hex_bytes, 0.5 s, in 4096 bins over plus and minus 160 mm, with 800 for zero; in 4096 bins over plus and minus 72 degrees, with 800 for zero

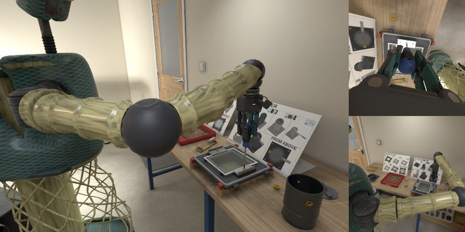R 270 328 713, 0 100 0, -96 0 -29, 31. Base. Camera 568, -2 33 94, 100 6 0

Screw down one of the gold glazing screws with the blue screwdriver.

8027F78047FB8051C6CE1800800800
